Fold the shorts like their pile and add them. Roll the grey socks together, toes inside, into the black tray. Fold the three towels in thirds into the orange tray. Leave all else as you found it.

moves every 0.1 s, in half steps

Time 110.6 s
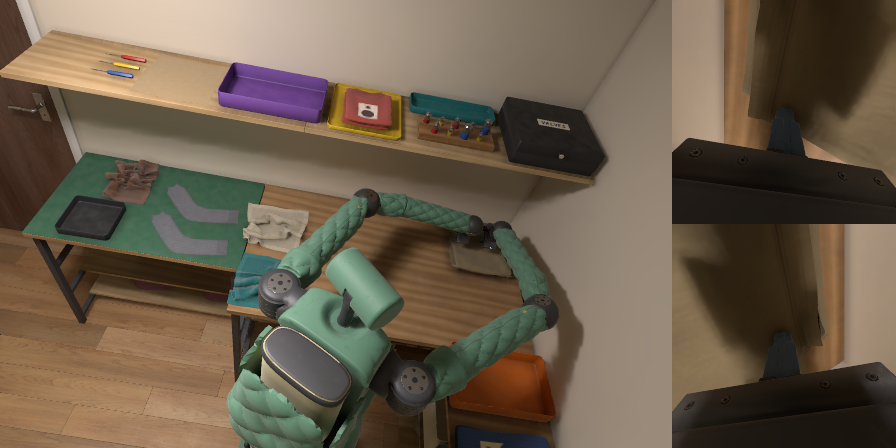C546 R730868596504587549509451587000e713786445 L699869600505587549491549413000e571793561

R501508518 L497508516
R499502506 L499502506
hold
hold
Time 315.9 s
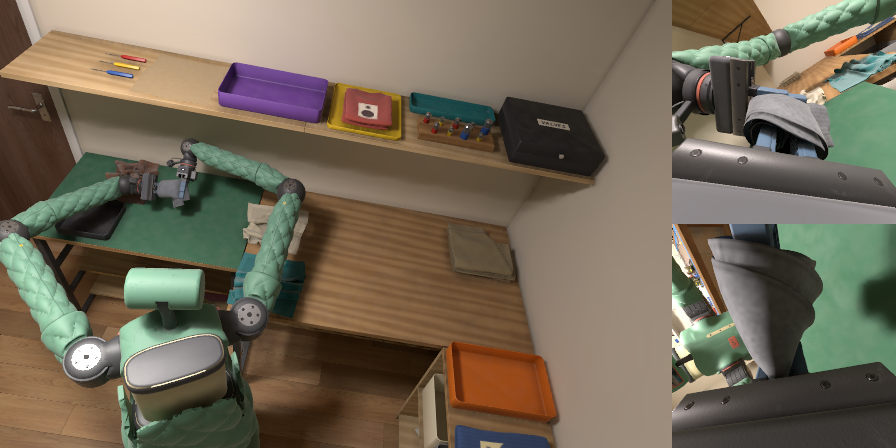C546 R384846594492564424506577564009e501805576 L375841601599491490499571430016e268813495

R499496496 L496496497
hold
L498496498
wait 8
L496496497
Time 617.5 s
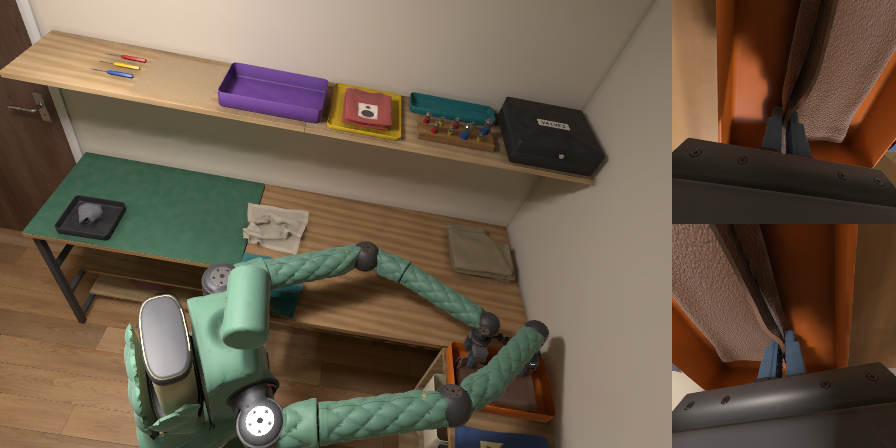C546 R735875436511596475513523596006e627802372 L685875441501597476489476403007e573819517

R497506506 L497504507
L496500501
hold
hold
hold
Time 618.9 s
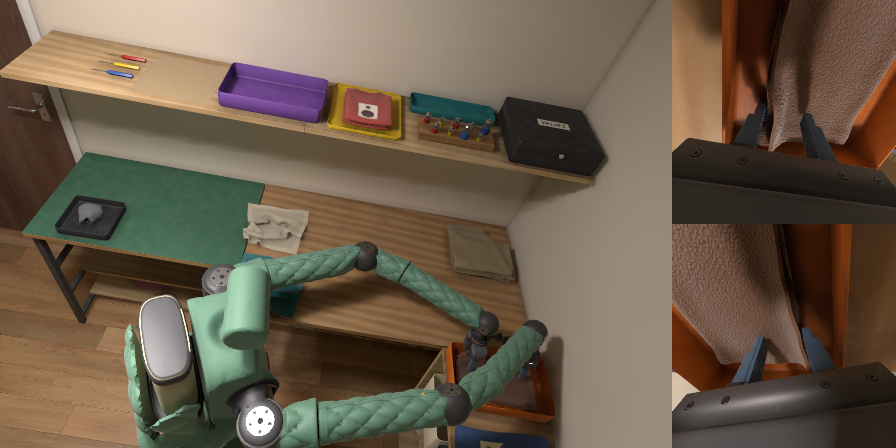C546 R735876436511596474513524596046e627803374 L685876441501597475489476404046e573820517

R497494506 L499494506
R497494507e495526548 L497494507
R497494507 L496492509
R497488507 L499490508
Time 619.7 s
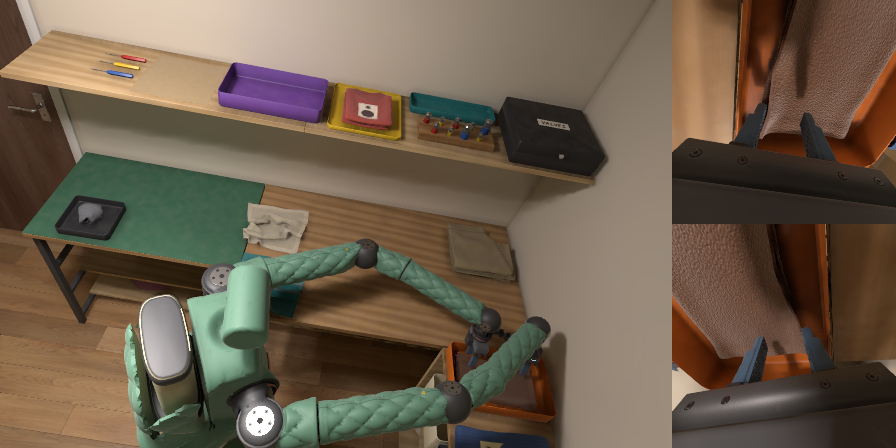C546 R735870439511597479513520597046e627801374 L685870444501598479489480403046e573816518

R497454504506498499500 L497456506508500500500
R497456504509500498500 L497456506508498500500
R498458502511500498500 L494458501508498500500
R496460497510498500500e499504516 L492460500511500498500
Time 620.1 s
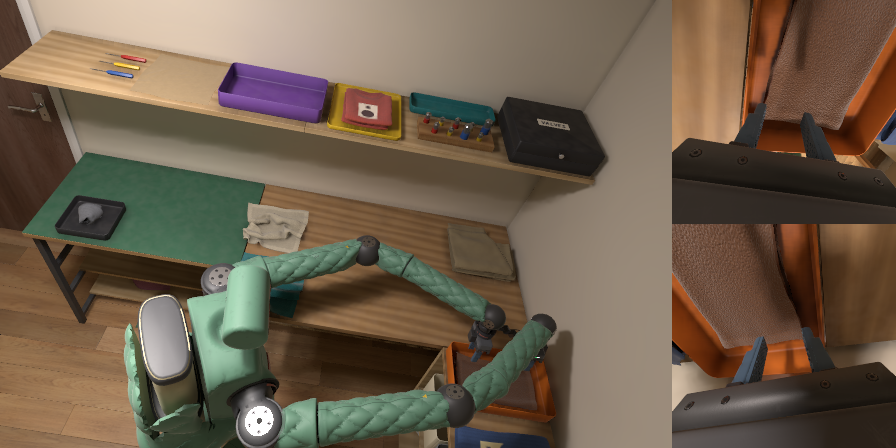C546 R735862439512598485512513598046e627797370 L684861444502599486490486402046e573810517

R494458497510498500500 L490460498511500498500
R493456495511498498500 L491458496511500498500e507478473
R493458493511498498500 L489456494510500500500e506474471
R493454493511498498500 L487456492510500500500
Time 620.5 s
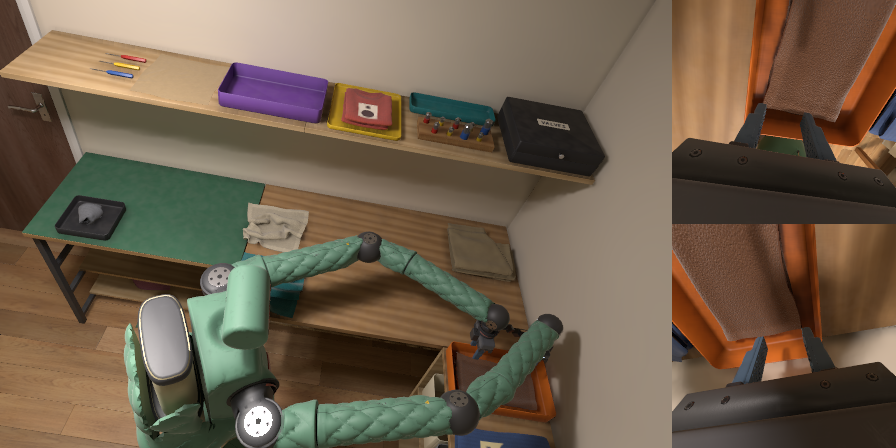C546 R735853438514599493511505599046e626791364 L683853443503600494490494401046e573802515

R493458493508500500500 L487458492510500500500
R493464493506500499500 L487464493508500500500
R494474497506498499500 L491474496506500499500
R494482497 L494484499
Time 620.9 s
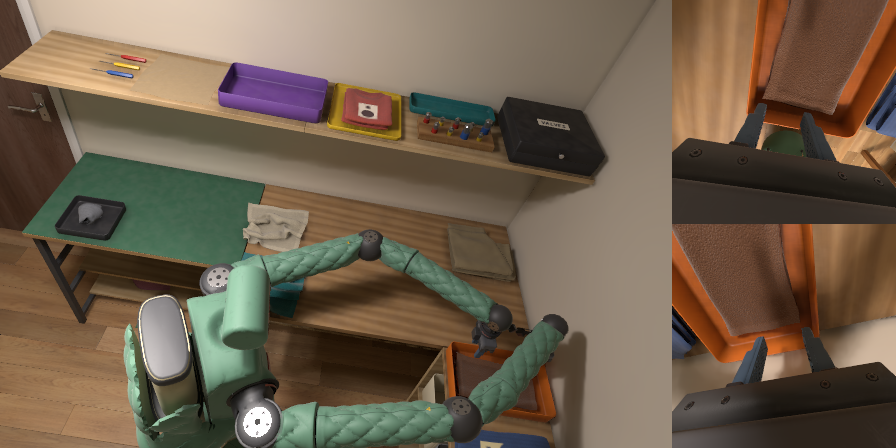C546 R734847437514599498510500600046e626789358 L681847442503600499490500401046e573797513

R496490497 L496492499
hold
L496496501
hold
hold
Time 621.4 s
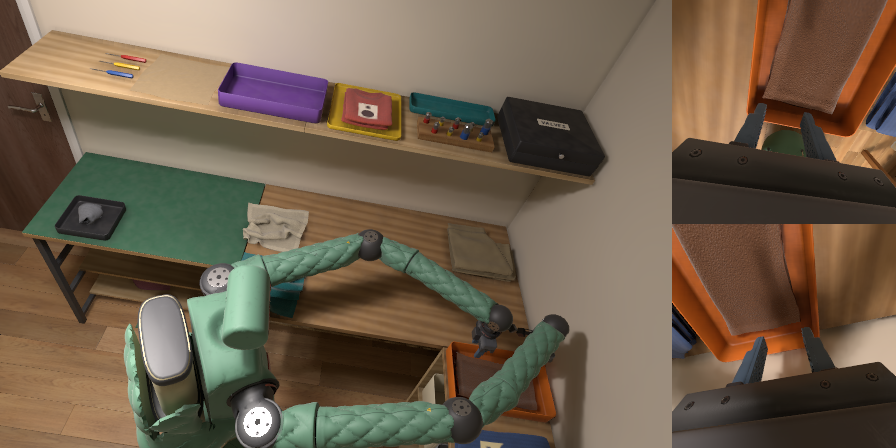C546 R734846436514599498510500600046e626789358 L681846441503600499490500401046e573797512

L498496502
R494494501
hold
hold
R496496499
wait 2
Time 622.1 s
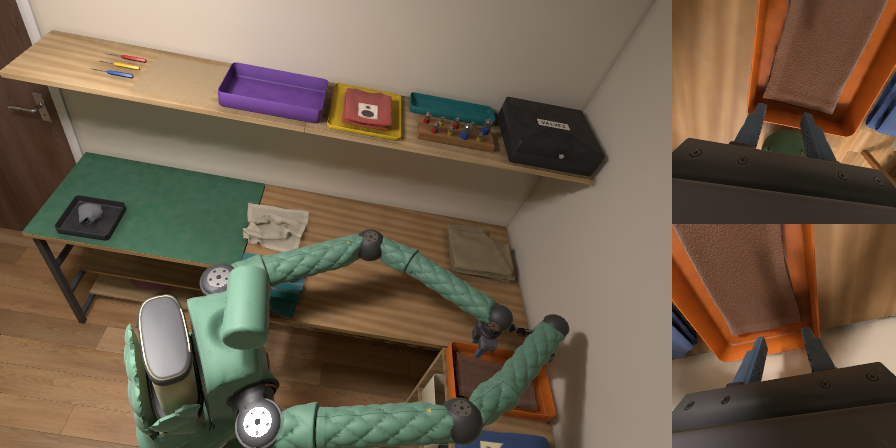C546 R734846436514599498510500600046e626788357 L681846442503600499490500401046e573797512

R491496506500504500492 L492496511500502500492
R481496513500506500500 L487498524500506500500
R469498525500512502500e500510531 L481498545500512500500
R457498533502518502497e502506531 L472500562500518500500
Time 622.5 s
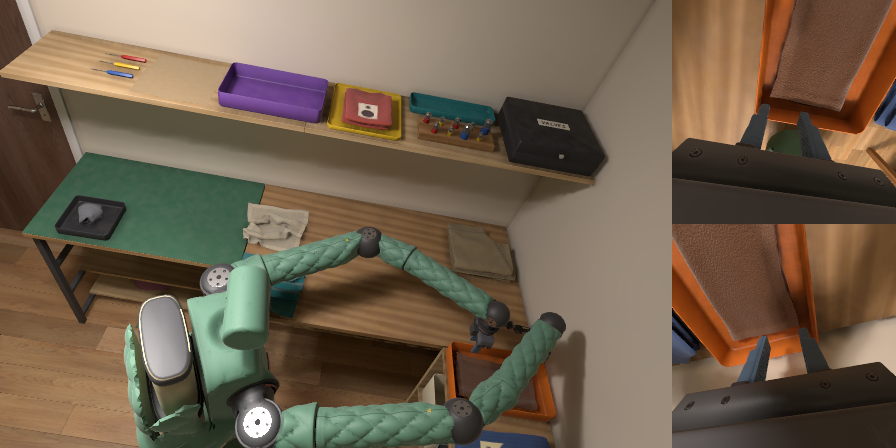C546 R731846439513599498515500599038e625787357 L679847447503600500485500401038e571797518

R448500541502522502500e501508529 L466500581498522500500e479514559
R443500544501524504500e500510531 L463500589498524502500e472516562
R441498546501526504500 L463498591500524502500e470516562
R441500546501526504500 L461502590500524502497e471520560
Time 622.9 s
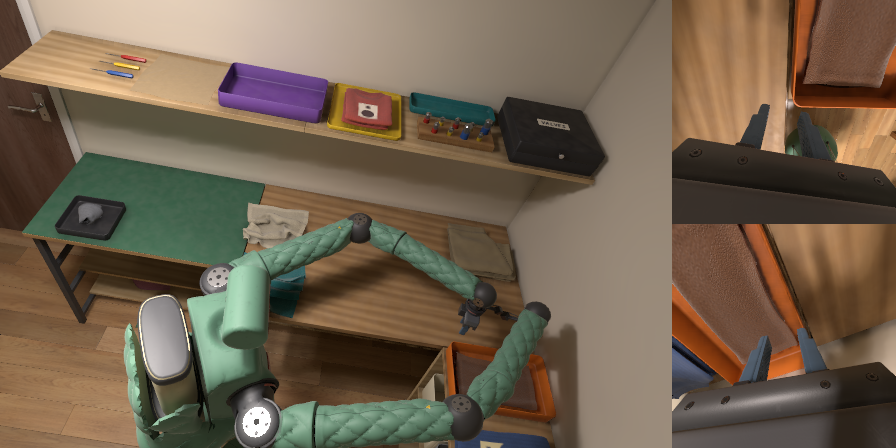C546 R719847448511599497533500595035e624784358 L671847465502600498468499405038e563797534

R441502546501526504500 L460502592500526502500e469520559
R440502548501524504500 L462502593500526502500e467518555
R441500546501524504500 L463500591500526502500
R438500547501526504500 L462500595500526502500
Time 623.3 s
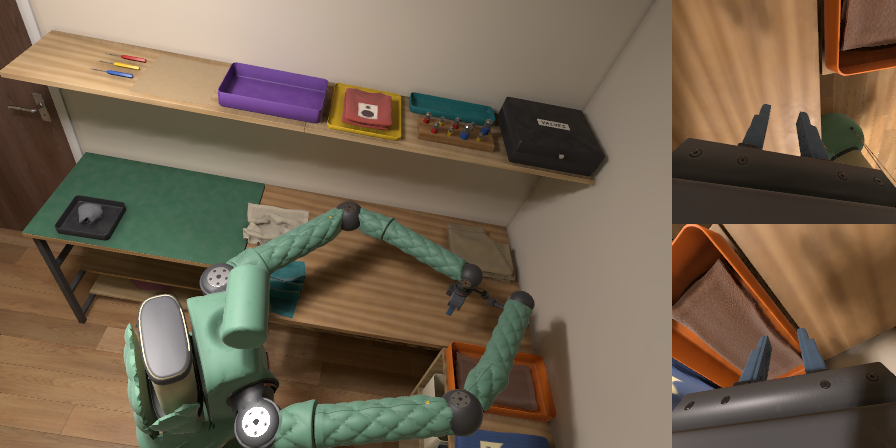C546 R707848458507600496550500587035e624782360 L664848485501600498450498413035e553799550

R438500547501526504500 L460500592500526502500
R438502547501526504500e500506543 L460500592500526502500e463516546
R440500548501526504500e498504544 L462500593500526502500e461512544
R440498548500526502500e500506545 L462500593500524502500e460516539
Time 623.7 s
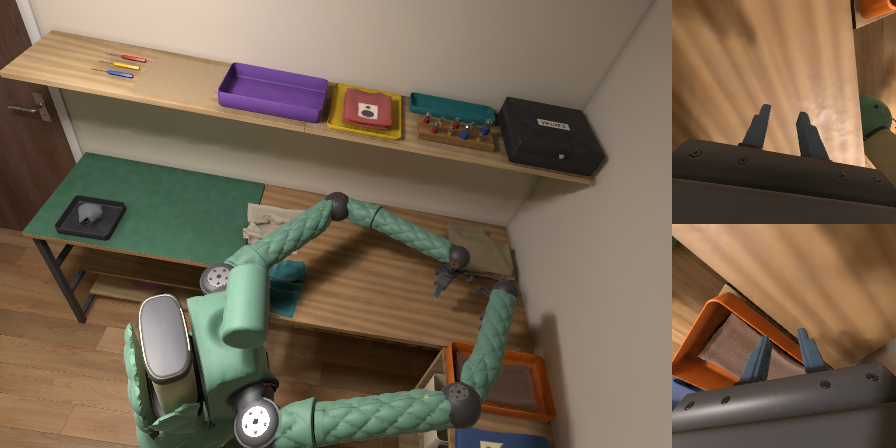C546 R694849469503600496566501575035e623779364 L656849506499600497434497425035e542801563

R440502548501526504500e500512545 L463502591500524502500e462518540
R440502548501524504500e500512545 L463502591500526502500e463518536
R441502544501524504500e498512542 L463502591500526502500e465518536
R441502546501526504500e498510544 L463500591500526500500e464516532
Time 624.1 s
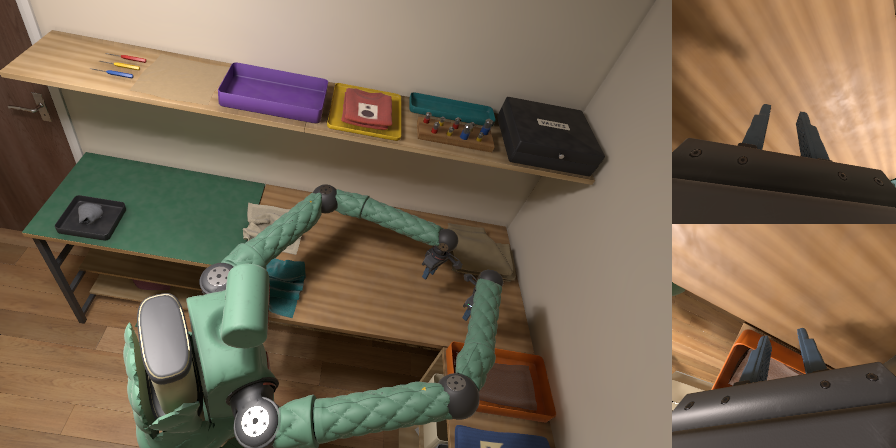C546 R681850479500600496579502561035e622778369 L648850526497600497421496439035e531803573

R441502546501526504500e497510546 L462500593500526500500e464516530
R441500546501524504500e498512544 L463500589500524502500e467514524
R446500541502522502500e498512542 L464500581502522502500
R455500532502520502500e499512540 L472500564502518502500
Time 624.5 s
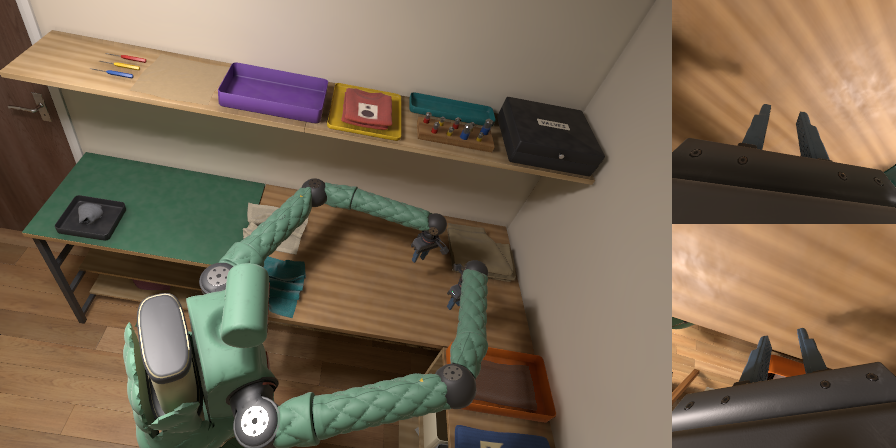C546 R669851490497600497589504545035e621776375 L640851546496600497411495455035e520804581

R468498520502514502500 L481498545500514500500
R481498513502508502500 L487498528500510500500
R491496504 L494498511
hold
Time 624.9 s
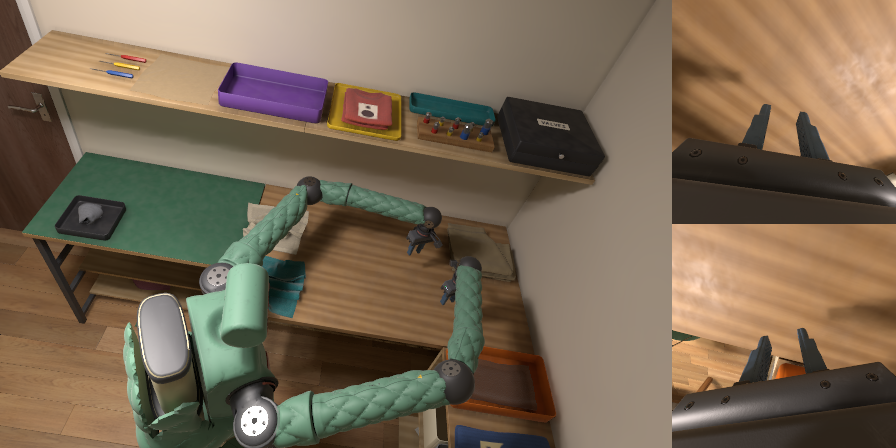C546 R664851494495600498592505539035e620776377 L637851553495600498408495462035e516805584

hold
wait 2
R500498498
R503498496 L499494494
hold
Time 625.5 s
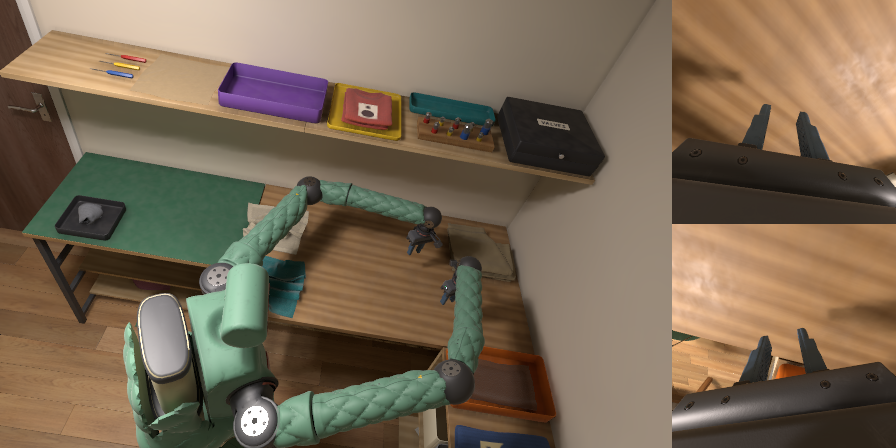C546 R664851494495600498592505539035e620776377 L637851553495600498408495462035e516805584

L499496494
hold
hold
hold
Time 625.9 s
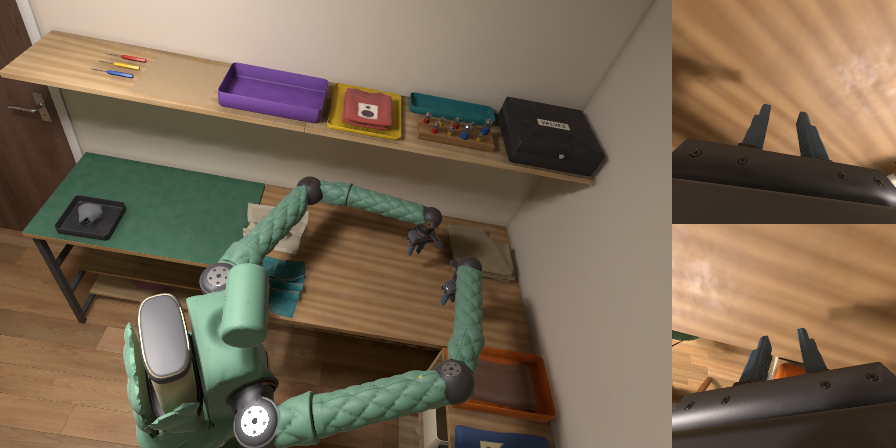C546 R665851494495600498592505539035e620776377 L637851553495600498408495462035e516805583

B500499503
R499498496 B501497511
B503494521
B504492530
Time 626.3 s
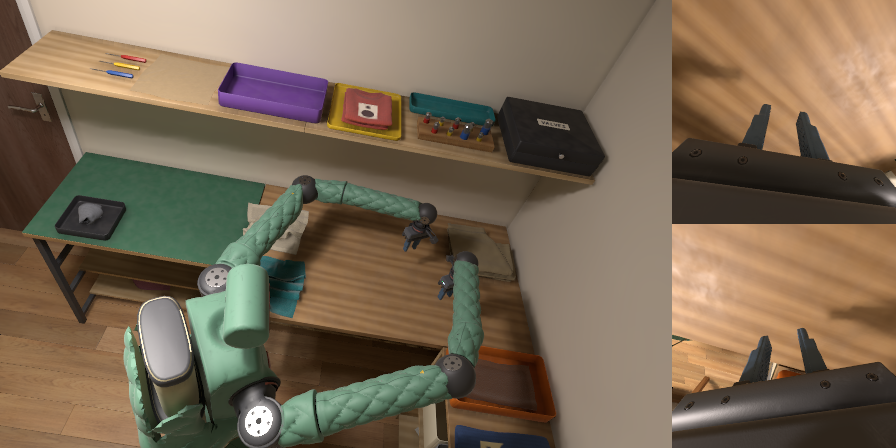C546 R662851502495600498590505543035e622776382 L631851560495600498410495457035e511805584

B505490538
B506488545
B508485553
B509483561
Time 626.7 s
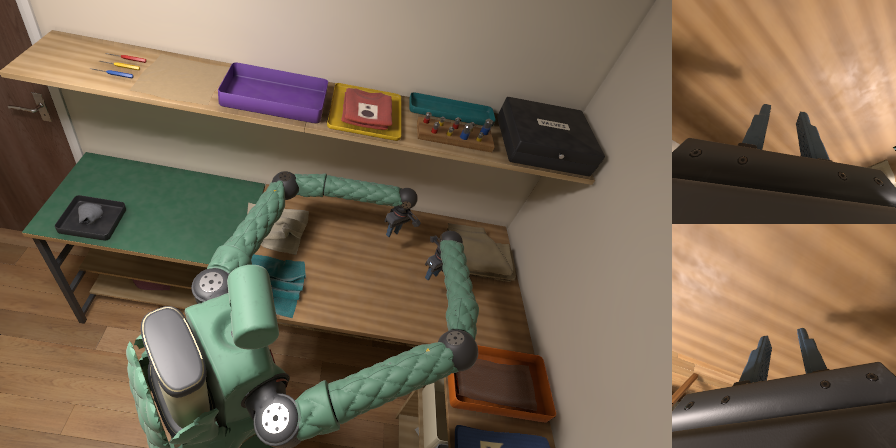C546 R650851527496600497583505556035e629776401 L612851580496600497417495445035e491805587

B509482567
L500496498 B510482572
B511481574
B511479580
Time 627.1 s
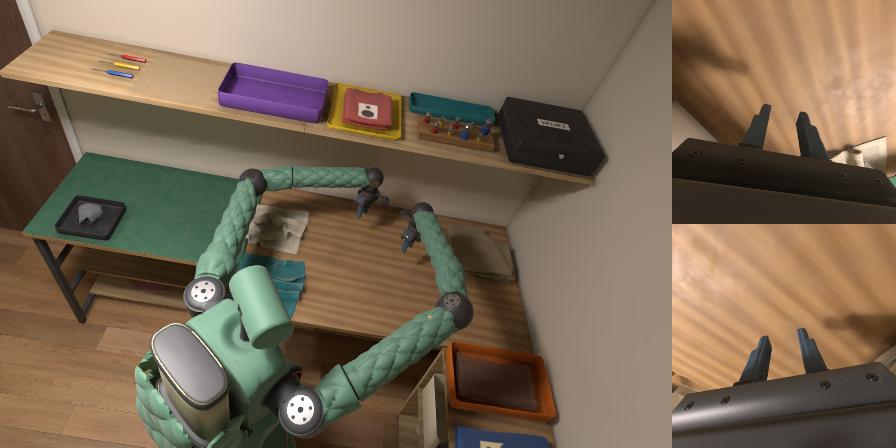C546 R626851562497600496569505573035e633776433 L578851605497600496431495428035e459805585

B511479580
B512478583
B512479581
B511479580
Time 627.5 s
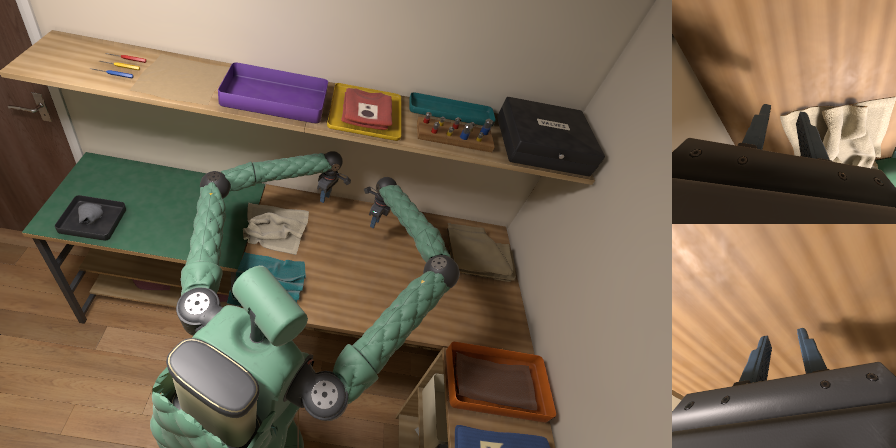C546 R592851593498600495549505587035e629776469 L534851623498600495451495413035e424805575

B511480577
B511480576
B510481571
B509483565
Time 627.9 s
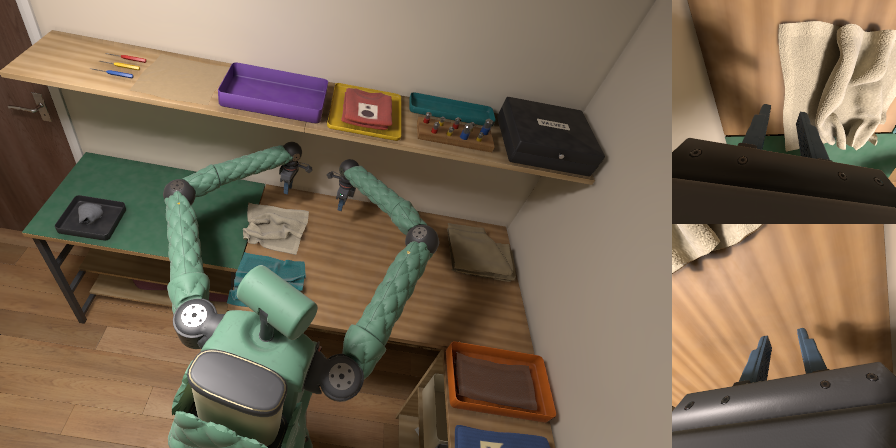C546 R554852613499600495528505596035e618776502 L491851629499600495471495404035e394805557

B508485558
B507486552
B506488546
B505490537
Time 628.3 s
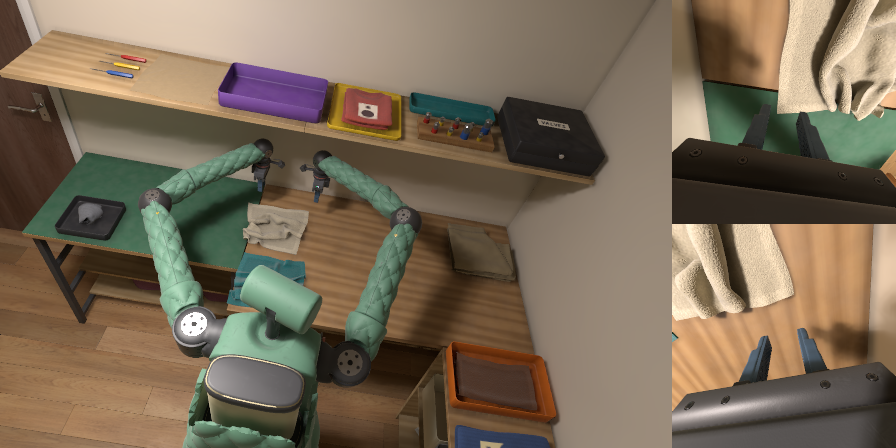C546 R528851621500600495514505599035e606776522 L463851628500600495486495401035e376805542

B504492528
B502495519
B501498510
hold
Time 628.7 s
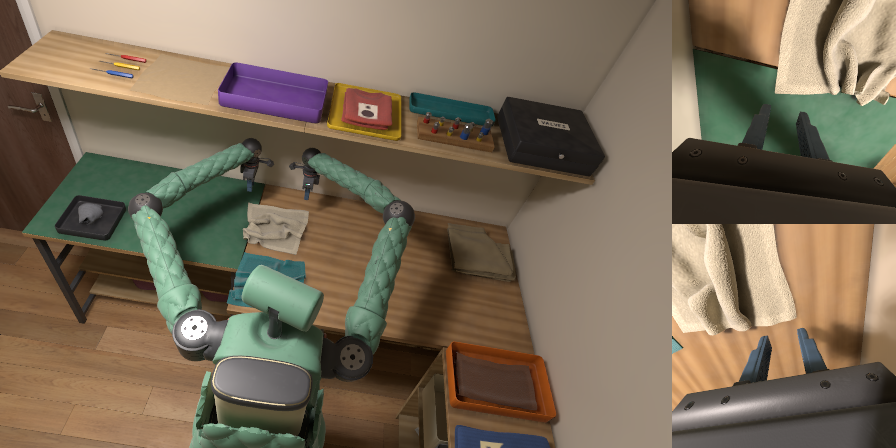C546 R519851623500600495509505599035e601776530 L453851627500600495491495401035e369805535

hold
hold
R502504498 L503504496
R502512498 L503512496
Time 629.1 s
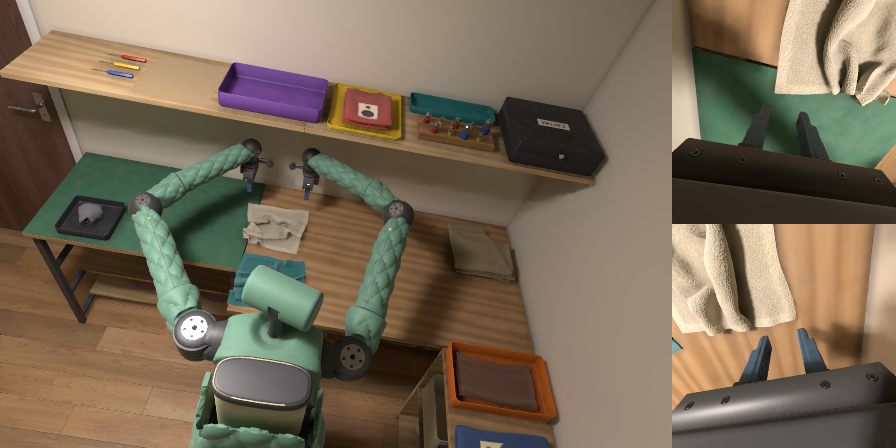C546 R518852623500600495509505599035e600776530 L453852627500600495491495401035e369805535

R504528501 L502526498500498500500
R506540503500498500500 L504540499500496500500
R506550503e482542519 L507548497500496500500
R506552503e482542519 L507552497498496500500
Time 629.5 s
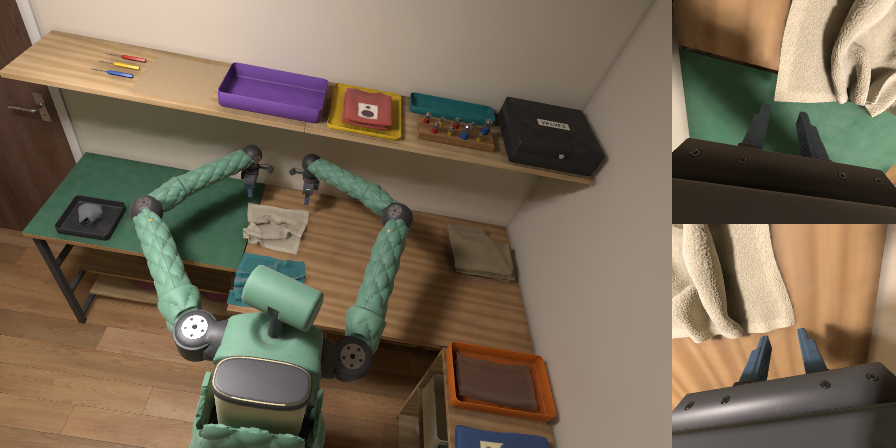C546 R519862624500600494508505600035e601781531 L454862627500600494493494400035e369809535

R504548501498498500500e482546519 L505550495498494502500
R504546501e480544519 L505546497
R504542499e483540515 L505542497500496500500
R502538498e485540514 L503538496
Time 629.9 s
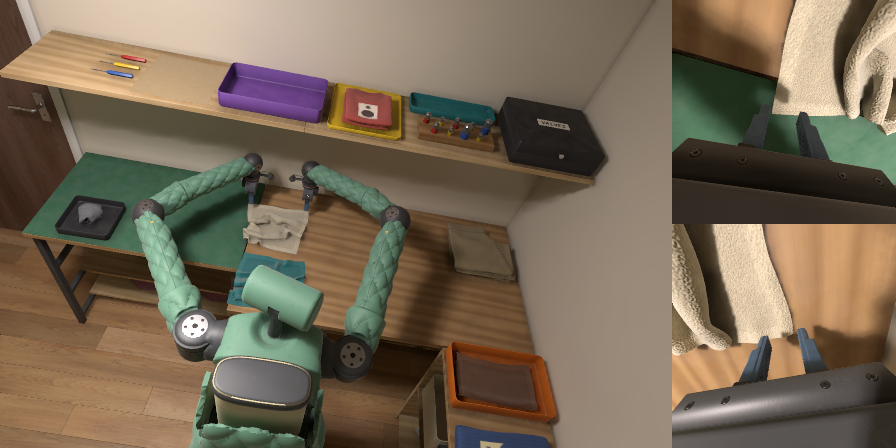C546 R520872625500600494507506600035e600786533 L455873627500600493497493400035e370814536

R502538498e485540514 L500534498
R500534498e483536513 L500532498
R503526496e485536514 L500528498
R501520496e484528511 L502520498
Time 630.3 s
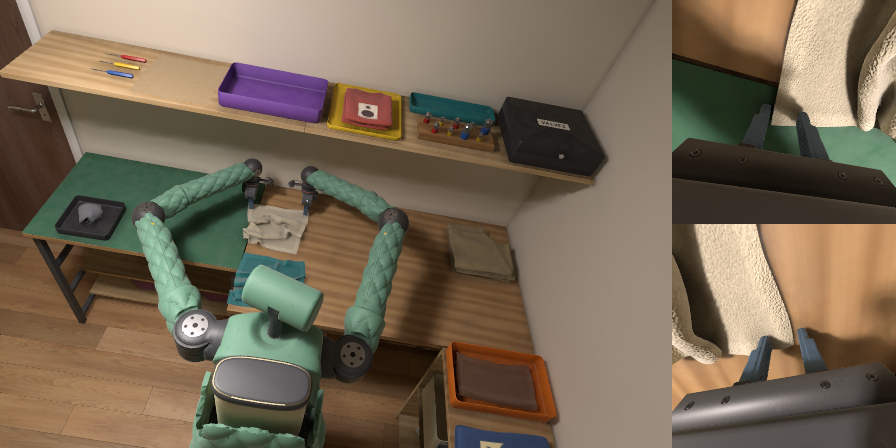C546 R520880625500600493507507600035e600790534 L455880627500600493497493400035e370817536

R502512498500500502500 L502510498
R500504498 L503504496
R502502498
hold
hold
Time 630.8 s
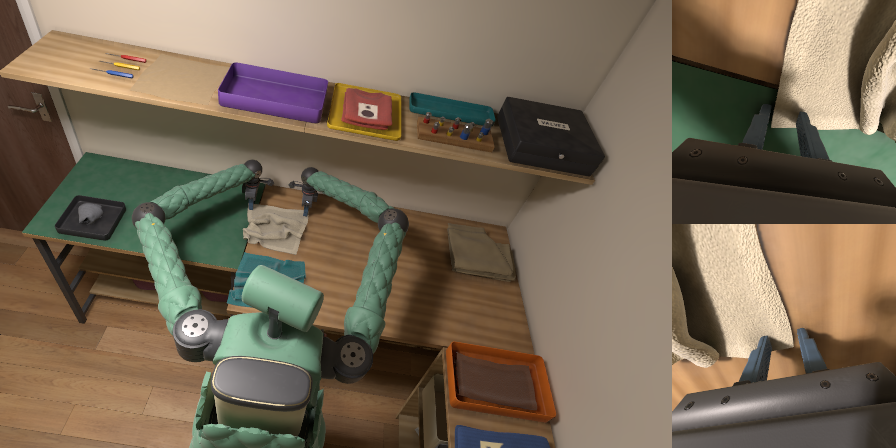C546 R520881625499600493507507600035e600791534 L455881627500600493496493400035e370818536

R501502492494500501492 L501500492494500501492
R501500486487500502500 L501500486486500501500
R499502482484500501500 L501500482484500501500
R500502480484500501500 L501500482484500501500
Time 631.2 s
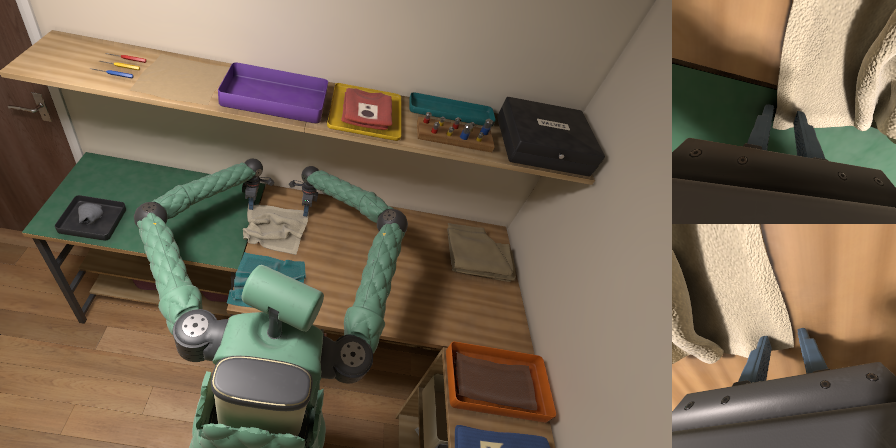C546 R520880624499599487507513599037e599793535 L455881625499599486497486401027e372818537

L501500484488500500492
R500506488494498501500 L502502490
R501504492496500501492 L501502494498500500492
hold
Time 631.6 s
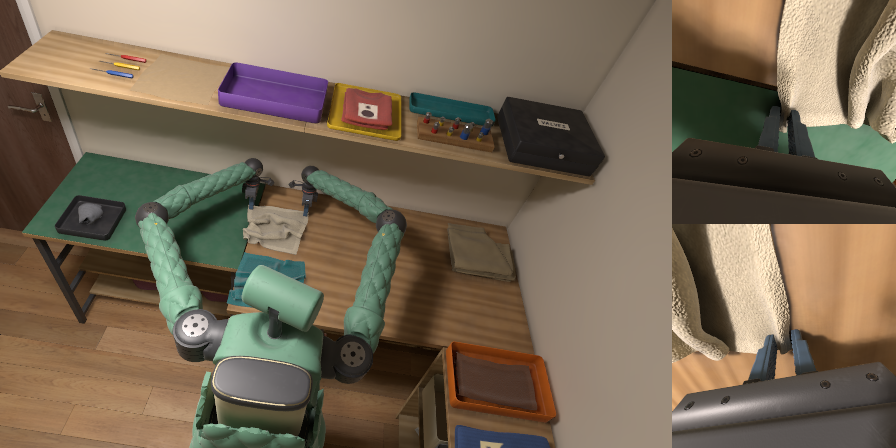C546 R520881622499598483507517598021e598794535 L455881624500598482496482402012e372819537

R501504494498500500492 L501500496498500500495
hold
R501502496498500500495 L500500498500500502497
hold
